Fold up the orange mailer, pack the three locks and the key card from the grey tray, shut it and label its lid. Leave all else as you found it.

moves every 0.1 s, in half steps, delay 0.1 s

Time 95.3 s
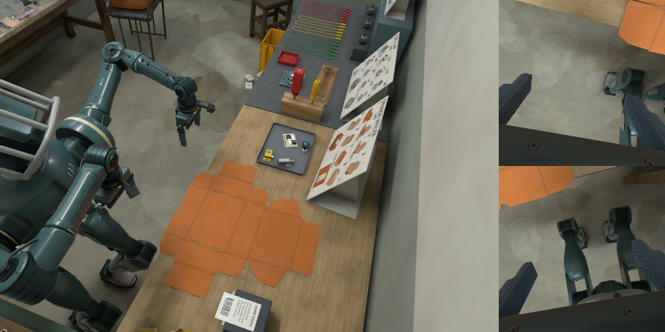C550 R422722394499600500467499406110e403675321 L460741491501600500468500405110e395684528

hold
R500496500 L500496500
R500484500e500484500 L500484500e500484500
R500468500e500466500 L500468500e500466500
R500454500e500456500 L500454500e500456500
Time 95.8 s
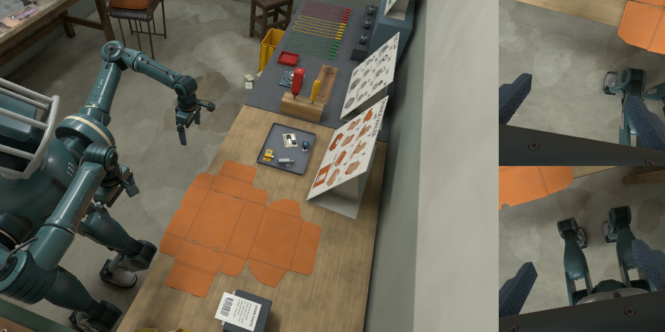C550 R422720394499600500467499406110e403673321 L460739490500600500468500405110e395683528

R500446500e498454502 L500448500e500454500
R500450500e500456502 L500450500e500456500
R500456500e500456500 L500454500e500456500
R500458500e500456500 L500456500e500456500
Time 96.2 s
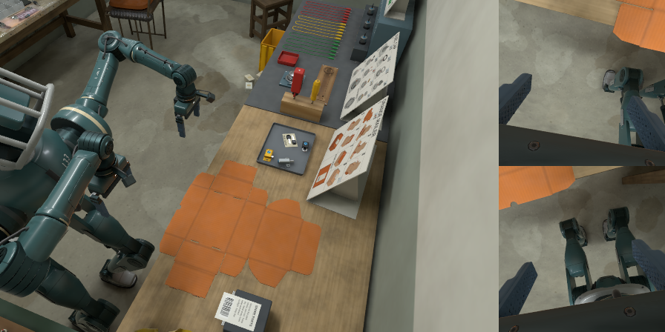C550 R422709394499600500467500406110e403664321 L460727491501600500468500405110e394674528

R500456500e500456500 L500458500e500456500
R500456500e500456500 L500456500e500456500
R500458500e500456500 L500458500e500458500
R500464500e500458500 L500462500e500458500
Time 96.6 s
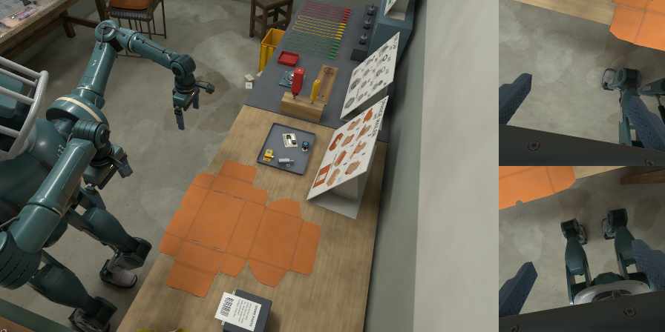C550 R422700394499600500467499406110e403654321 L460719491501600500468500405110e394664528

R500474500e502464498 L500474500e500462500
R500488500 L500488500
hold
hold
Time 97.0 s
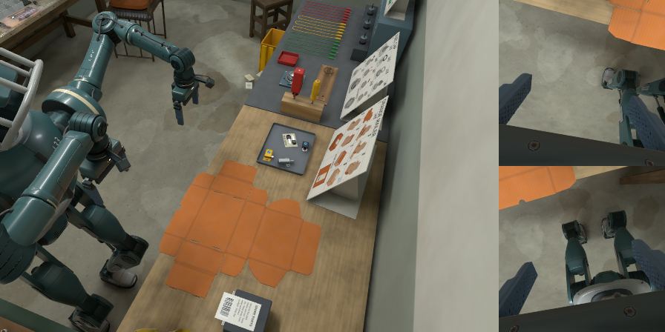C550 R422695394499600500467499406110e403647321 L460714491501600500468500405110e395657528

hold
hold
R500498500
B500502499
B501505498
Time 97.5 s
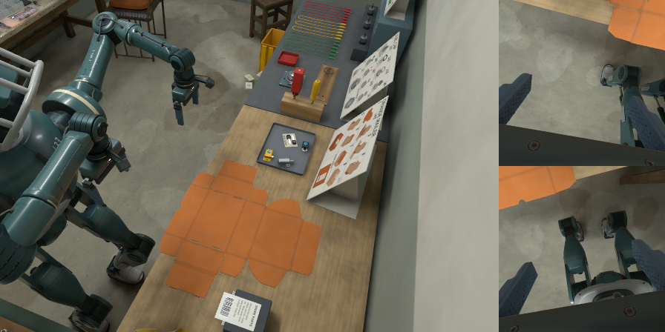C550 R422695394499600500467499406110e403648321 L460714490501600500468500405110e395657528

B502510498
B503514497
B503518495
B503521494
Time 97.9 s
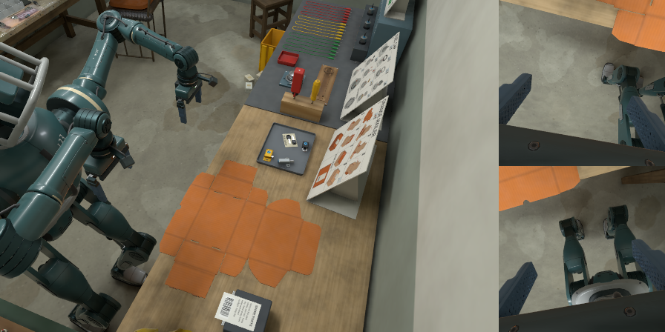C550 R424695396499600500466500406110e404648324 L462714493501600500467500406110e397657531

B504524493
B505527492
B505530492
B506533491
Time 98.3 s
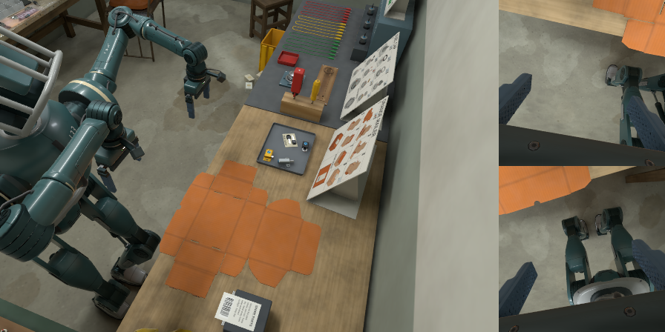C550 R429695405499600500464500407110e407648332 L470714500501600500465500406110e405657539

B506535490
B507537490
B507538490
B507539489
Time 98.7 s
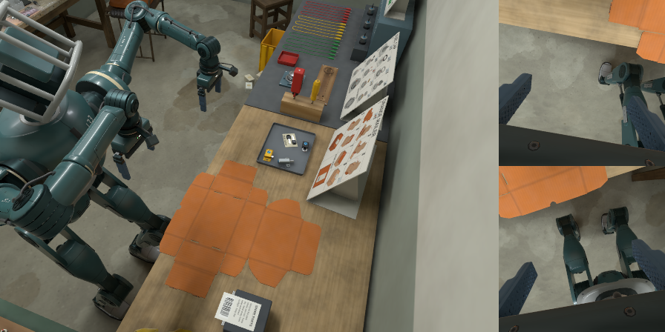C550 R436695416499600500461500408110e412648343 L480714510501600500462500407110e416657550

B507539489
B507539489
B507539489
B506538489
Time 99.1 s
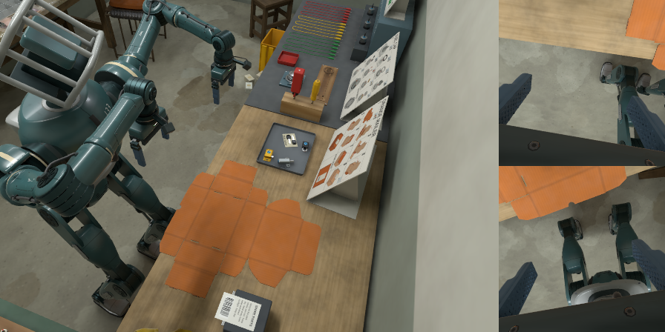C550 R444695426499600500458499409110e419648356 L490714520501600500460500409110e428657562

B506537490
B506536490
B506534491
B506531491
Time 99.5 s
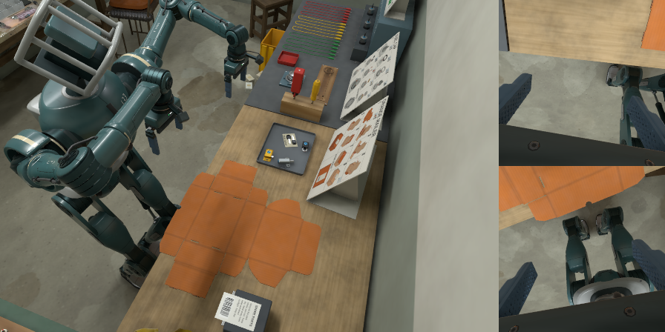C550 R453695439499600500455499411110e425648368 L503714530501600500456500410110e441657574

B505528492
B505526493
B504523494
B503519495
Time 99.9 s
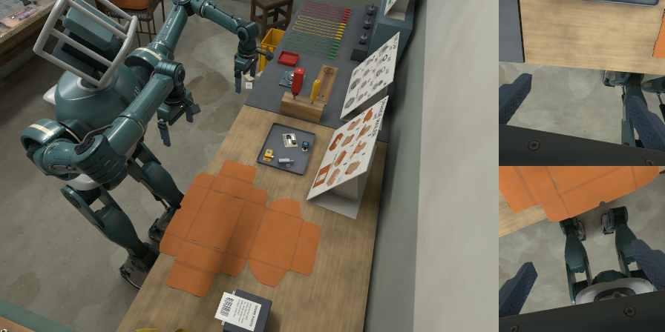C550 R460695447499600500453499412110e430648377 L511714537501600500454500411110e451657583

B502515496
B502511497
B502507498
B501504499
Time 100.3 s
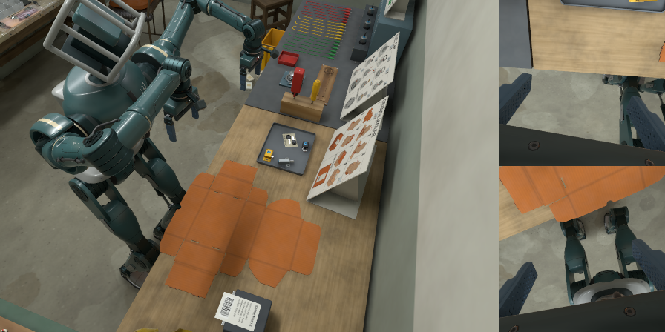C550 R463695451499600500452499412110e433648382 L515714541501600500453500411110e457657587

hold
hold
hold
hold
E497496
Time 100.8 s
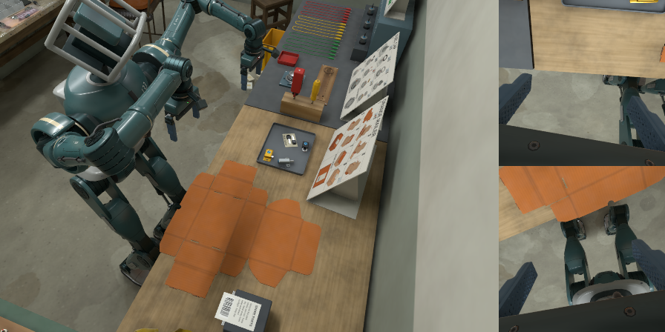C550 R464695451499600500452499412110e434648383 L516714541501600500453500412110e458657588

E486482
E474468
E471464
hold
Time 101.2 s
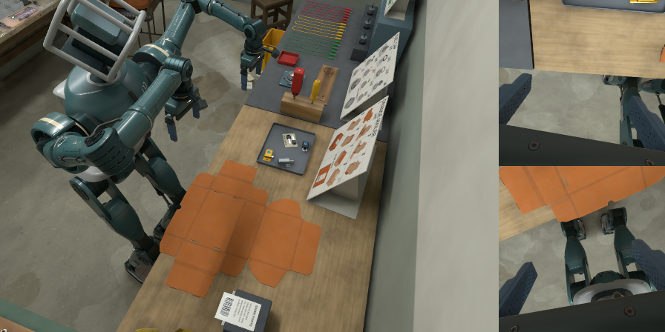C550 R464695451499600500452499412110e434648383 L516714541501600500453500412110e458657588

hold
hold
hold
hold
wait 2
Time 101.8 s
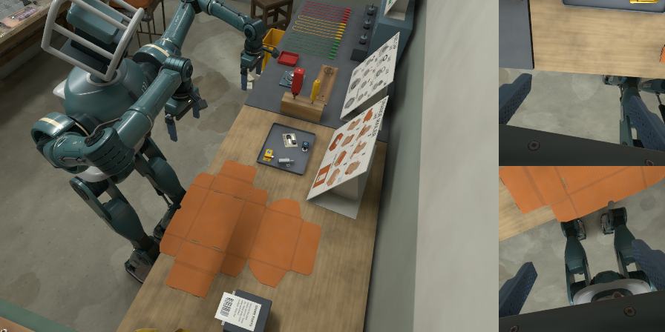C550 R464695451499600500452499412110e434648383 L516714541501600500453500412110e458657588

Le502510504
Le509532511
Le515552515
Le517560515
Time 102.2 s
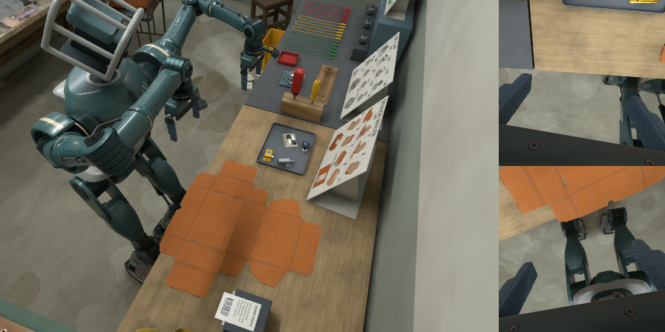C550 R464695451499600500452500412110e434647383 L516714541501600500453500412110e458660589

Le519558511
Le519552507
Le516542503
L500500500e514536501
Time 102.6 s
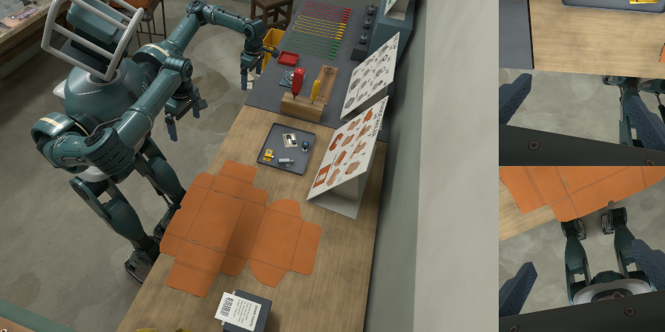C550 R464695451499600500452500412110e434647383 L516714541500600500453500412110e462672592

Le512534501
Le514534499
hold
L502500500e512520497
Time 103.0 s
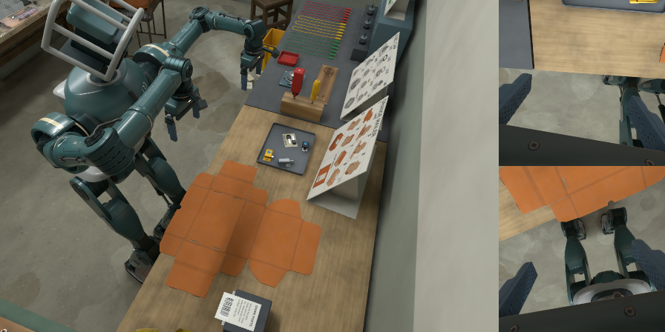C550 R464695451499600500452499412110e434648383 L516714541500600499453500412110e465679592

R500500500500500500460 L500500498500500500460e510518497
R507514481500498500460 L500508476500500498460e518518495
R515534457498498498460 L498522448498498498460e531518486
R525554432498496496460 L500536416496496498460
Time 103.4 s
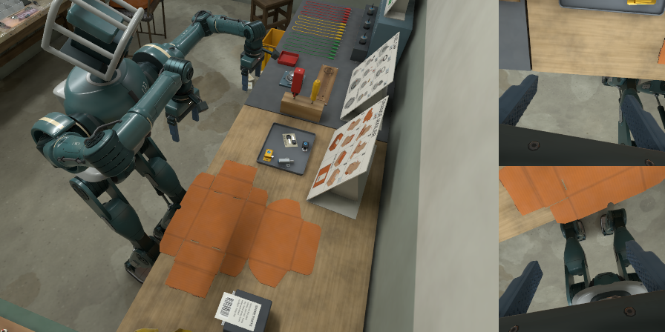C550 R465697449500600500453499412092e434648382 L516715538501600499454500411092e467683591

R532566415496496496460 L501546398494496498460
R535572407496494496460 L500550388494496498460
R535574405496494496460 L498550384492496497460
R535574405496494494460e470544448 L497552382492496497460e570542439
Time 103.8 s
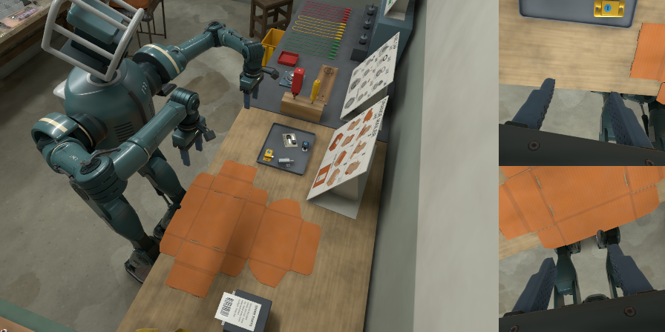C550 R471711431502600497456498410056e430658370 L516725516502600496456497410056e480690584

R533574405496494494460e469540454 L497552382492496497460e567542429
R535574405496494494460 L499550382492496497460e563544423
R535574405496496494466 L497552382492496499466
R535574405496496494500 L499550382492494499500
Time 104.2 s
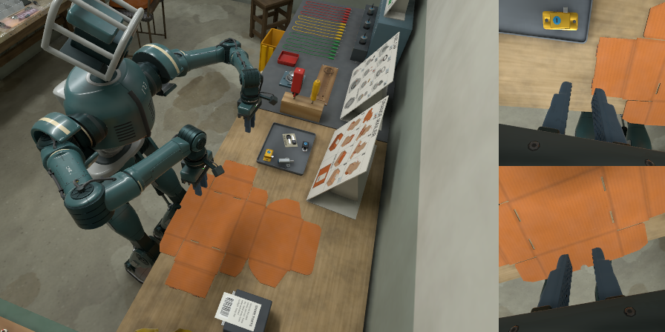C550 R478725413505600495460497409025e424667360 L516734494504600491459494409025e494699569

R535574405496494494500 L497552382492494497500
R537574405496494496500 L499552382492496497500
R537572405496494496500 L499550382494496496500
R535574405496496494500 L500550384494496496500
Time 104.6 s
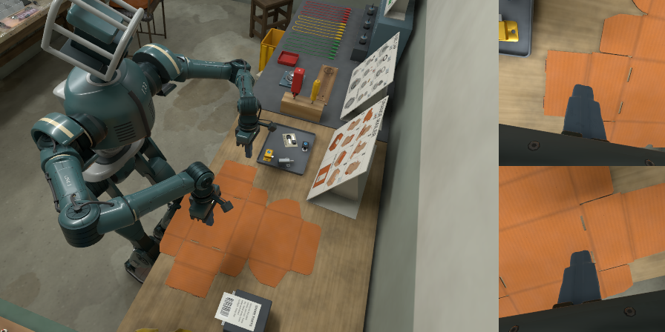C550 R486743390509599492464496407000e419677354 L516747466506599486462489408000e503709549

R535574405496496494500 L498552384492496497500
R536572409496494494500 L500552384492496497500
R534568415496494494500 L500550388492496497500
R524572438e506530504 L501548398494496496500e494518416
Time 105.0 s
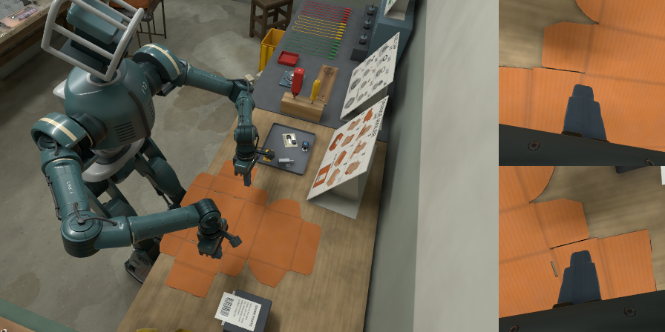C550 R493759370512599489467494406000e417686352 L515757441509598482465486407000e506717527

R514576467498498496500 L500546412494496496500
R507566489 L502550442
R504550498 L502558474
R502528500 L506556496
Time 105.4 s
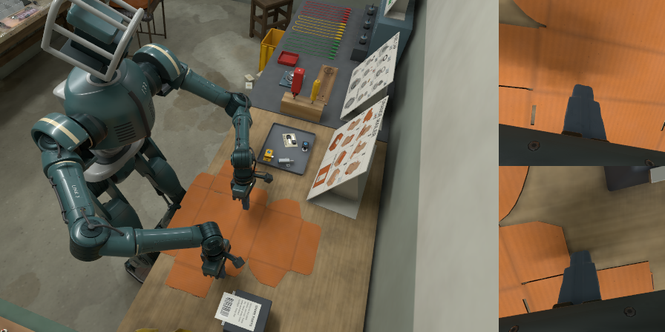C550 R495773363514598488469493405000e418693353 L515768425511597479467484407000e504721512

L502546504498500500500
L502528506
hold
hold
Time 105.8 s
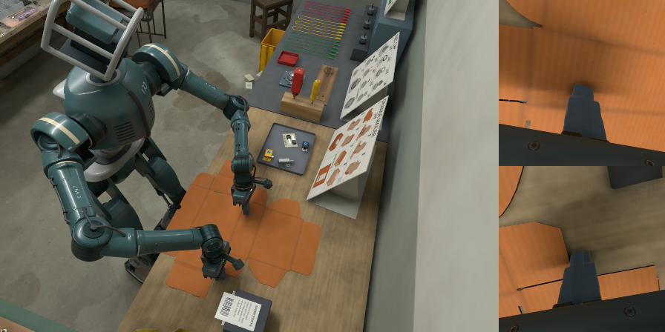C550 R495776363515598488469493405000e419695354 L516774425511597477467482407000e502725512

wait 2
R498500506
R497502510
R501502514
R503500516
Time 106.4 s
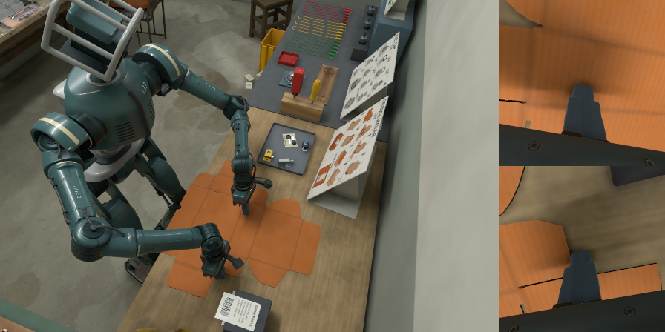C550 R495776365515598488469493405000e419695353 L516774425511597477467482408000e502725512

R505496514502500500500
R505492514506500500500
R507484514510498497500
R509478513510498497500
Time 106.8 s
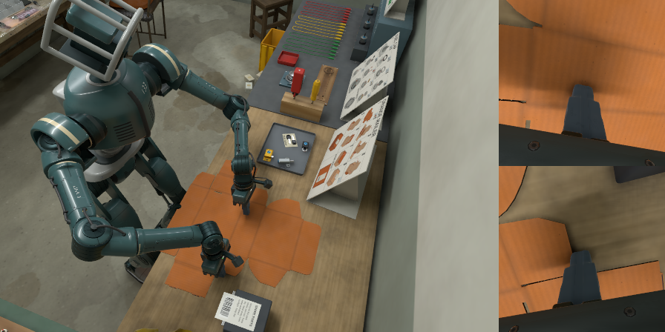C550 R495775366514598488468493406000e419694354 L516774425511597478467482407000e502725512

R513470517510498497500
R518464523508498497500
R520462531510498497500
R523464540512496495500
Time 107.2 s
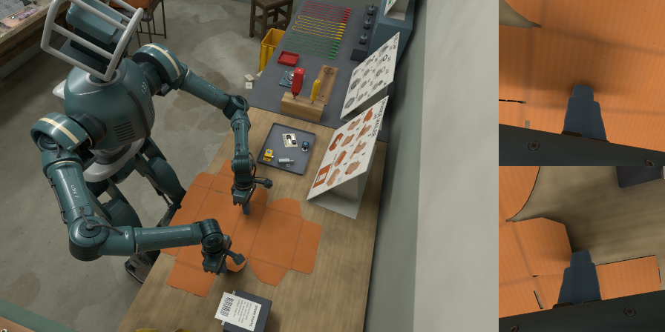C550 R496770367516598492468498405000e418692353 L516774426511597478467483407000e502725512

R524472548514496495500
R526482556516496495500
R526496560518496495500
R524510560520496495500
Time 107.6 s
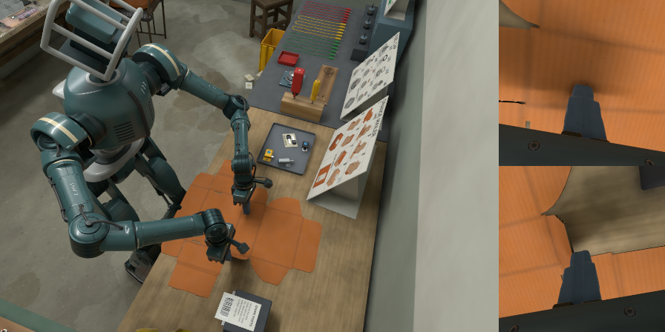C550 R500761375519598501470506405000e420690354 L516774426512597478467483407000e502725512

R518514555520498495500
R514520551520498495500
R511530545520496495500
R507536538518496493500
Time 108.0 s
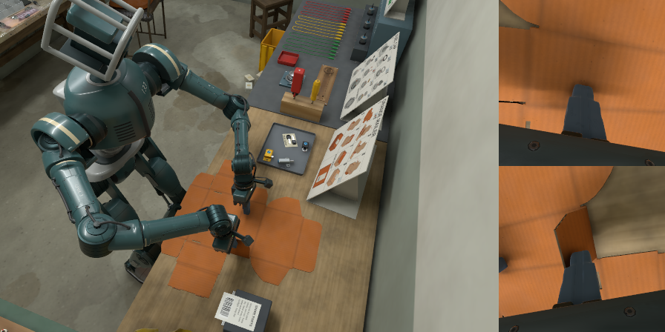C550 R504764387522596515473520406000e422695356 L516774426512597478467483407000e502725512

R500540528516498495500
R495538520514498495500
R497534510508498497500
R500528504
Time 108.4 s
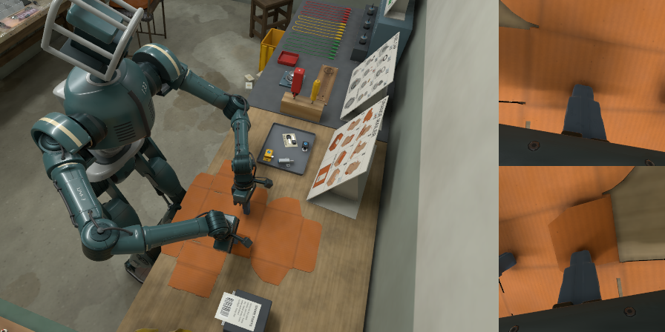C550 R505772394526593526476532408000e421701356 L516774426512597478467483407000e502725512

R502518502
R500512500
hold
hold
L505490514508496499500
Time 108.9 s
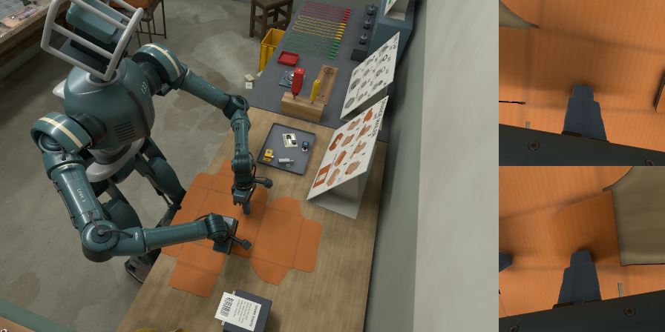C550 R504774394526593527477533409000e421703356 L516774426512597478467483407000e502725512

L512468533514494497500
L522458561518492495500
L528462582518494495500e517468547
L533476600518496497500
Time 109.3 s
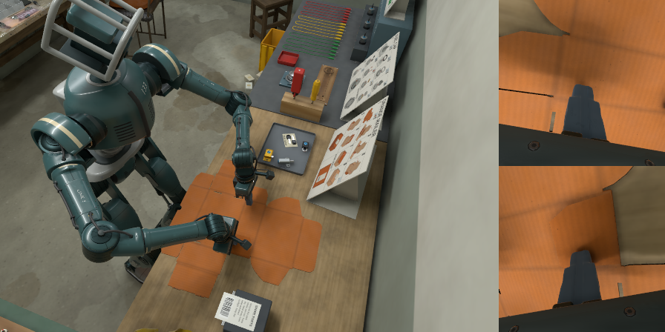C550 R504774394526593527477534409000e421703356 L519768435515598488470493405000e504722514

L534486608516496497500
L529496600516498497500
L524506580514498497500
L516530549
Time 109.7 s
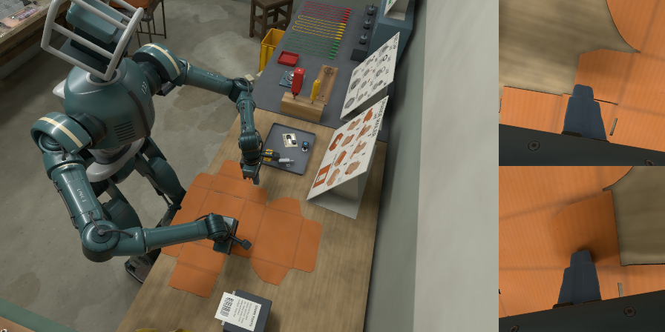C550 R504774394526593527477534409000e421703356 L524765454518598498472503404000e506717529

L508552524
L502554506502500500500
L502540500
L500522498
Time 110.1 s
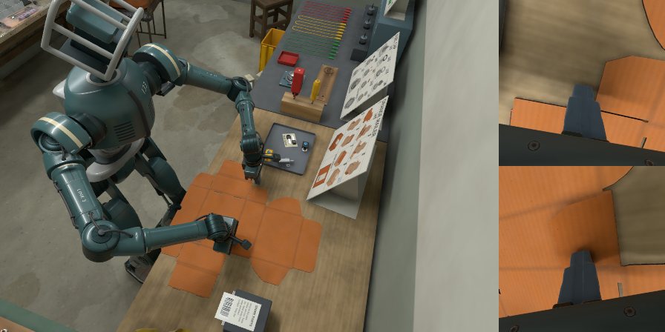C550 R504774394526593527477534409000e421703356 L526774461519598502473507404000e504720534

L502510500
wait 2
L500510494
L497508488
L495508482
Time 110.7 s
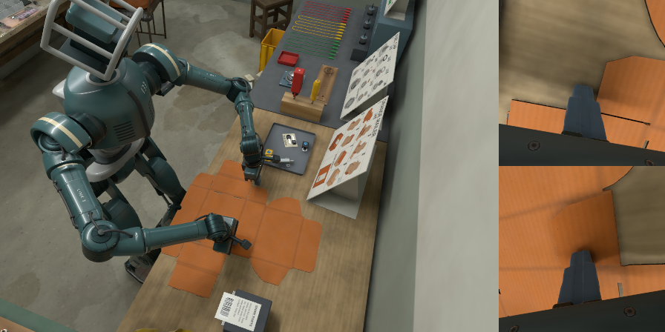C550 R504774394526593527477533409000e421703356 L526775461519598502473507404000e504720533

L494506476e503500484
L495504480496500502500e503496490
L497498486494500502500
L499490488492502503500
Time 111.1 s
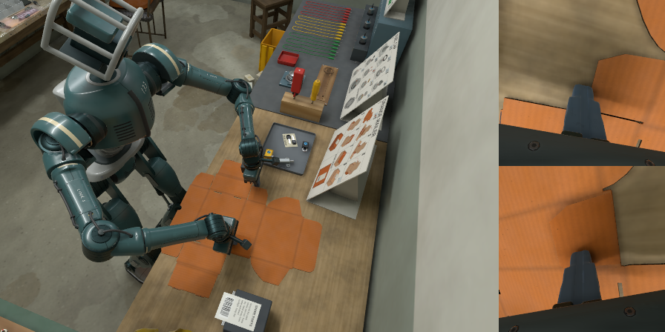C550 R505774394526593527477533409000e421703356 L526775459519598503473508404000e504720531

L501478486490502503500
L501468480490502503500
L500462472490502503500
L497462464490502503500
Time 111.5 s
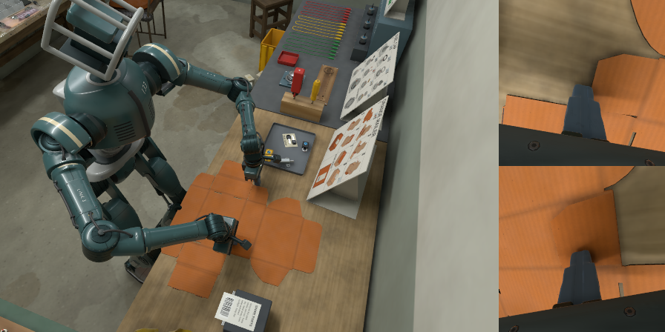C550 R505774394526593527477533409000e421703356 L526771457517598498473503404000e505719532

R500512502 L495464456488502503500
L490470447486504503500
L488478441482504505500
L483494435480504507500
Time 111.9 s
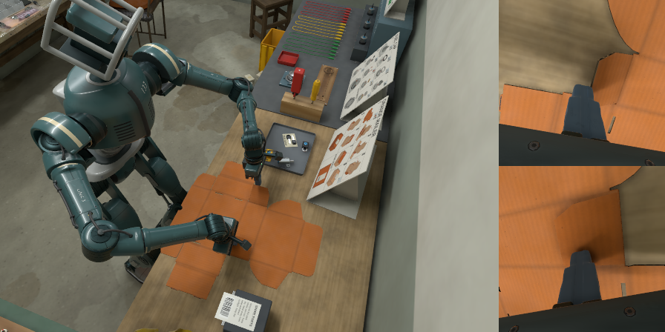C550 R504774394526593527476533409000e421703356 L526764452516598494472498404000e506717528

L484506439480504505500
L484510443480504505500
L484518449480502505500
L483532455480502505500
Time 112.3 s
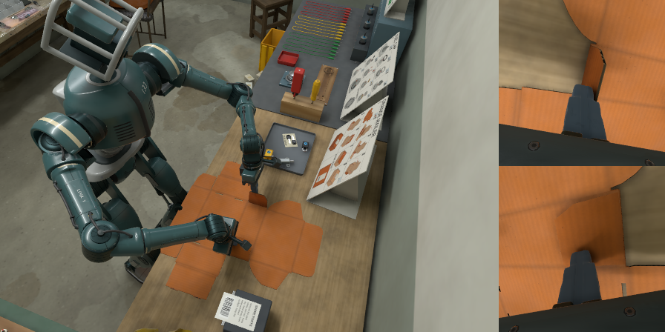C550 R505774394526593527476533409000e421703356 L522763438512597479469483406000e505719523

L483538465482504505500
L484540477484504505500
L485536485486502505500e491518513
L491528493490502503500
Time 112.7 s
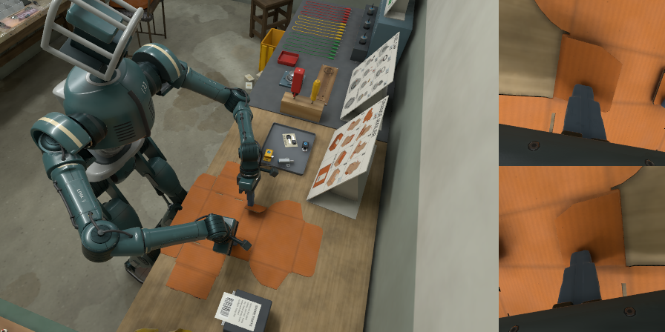C550 R505774394526593527476533409000e421703356 L519770431507594466468470410000e502725522

L496520496
hold
hold
L496480496506500500500
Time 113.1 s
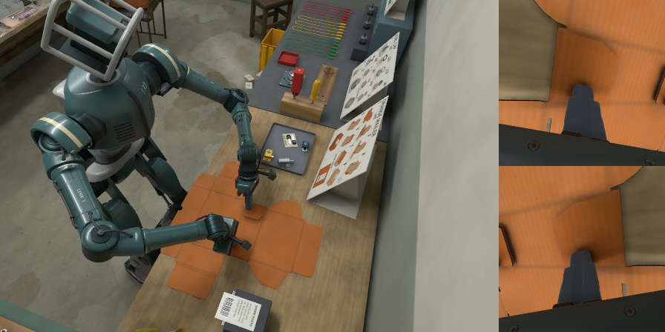C550 R505774394526593527476533409000e421703356 L518773430507592462467466412000e501727524

L491452493510504499500
L482436497514512495500
L468442506516524493500
L449464522520542493500
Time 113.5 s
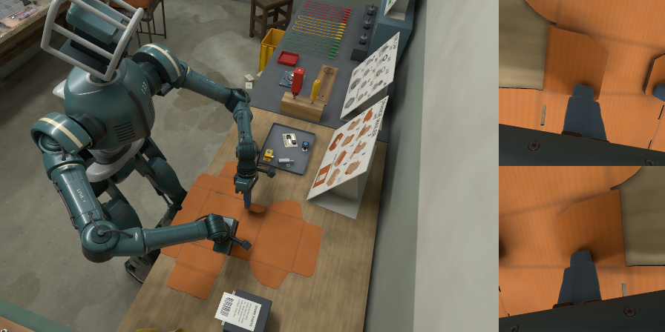C550 R505774394526593527477533409000e421703356 L515765429507594467464472411000e503723521

R500508504 L432484535523556492500
R498482504502500504500 L423496544525564490500
R496452506505500508500e502470496 L419498544525568490500
R489438515507500508500 L413500542525570492500
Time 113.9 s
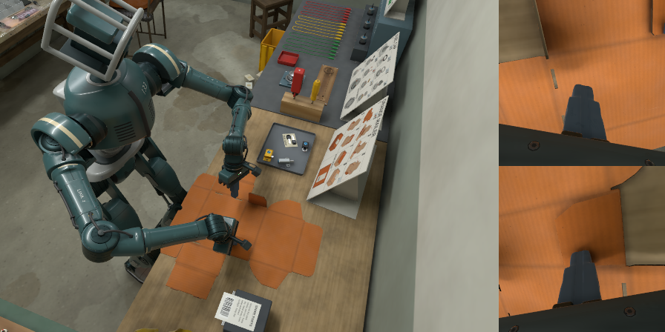C550 R504773394525593527476533409000e421702356 L502760435503598481432488428000e505719519

R476450530509500509500 L410502537522570492500
R464478557519498509500 L402506527518572495500e502488468
R464502581527498508500 L395510518514572499500e497496456
R477524592532498504500 L388512504510570503500
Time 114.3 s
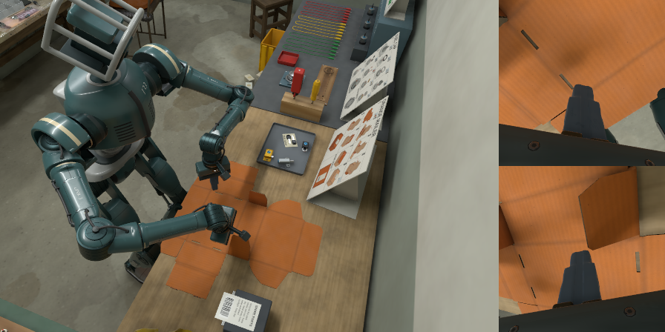C550 R501763399520592532474537411000e420698355 L486760442503600493407501464000e506716515

R496532588532500500500 L387518494507568508500
R502540560522500498500 L401522489505558508500
R502544530512500499500 L421528492502546506500
R503542508 L454544495500528504500
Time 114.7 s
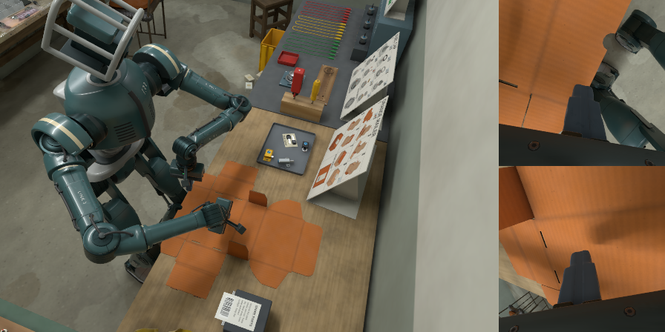C550 R497769418518583553474556421000e421707357 L460764442499600500402499519000e503719503

R500536502 L478558498500512502500
R500522500 L494554498
L500540498
R498514500 L502522500
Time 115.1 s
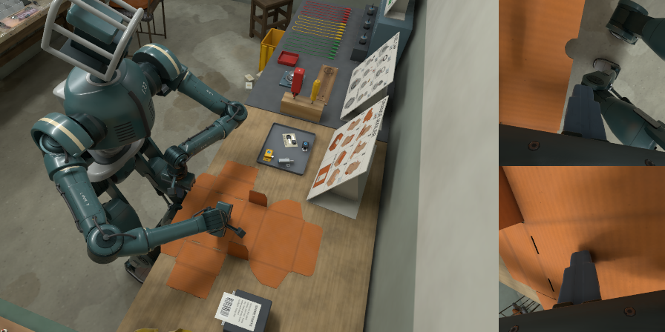C550 R498775419519581555475558423000e421711359 L453774442497600501405497531000e500724501

hold
hold
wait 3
L504500500
hold
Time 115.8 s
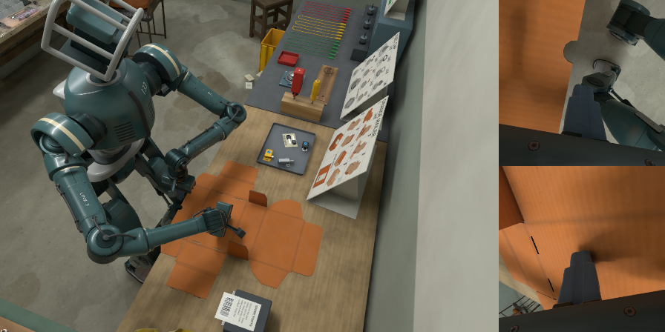C550 R498775419519581555475558423000e421711359 L453777442497600501405497531000e499725501

L502500498
hold
hold
hold
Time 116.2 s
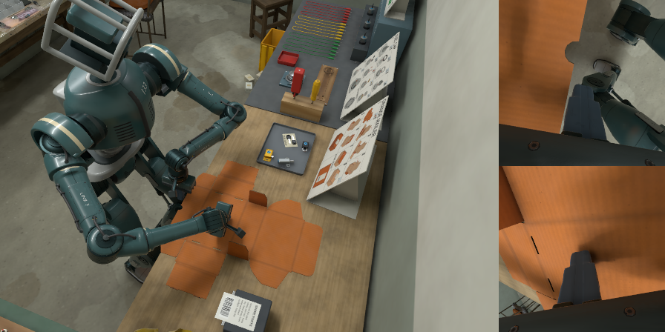C550 R498775419519581555475558423000e421711359 L454777442497600501405497531000e499725501

L508500499
L514498499
L518498497
L516498497500500498500
L516494495497500492500
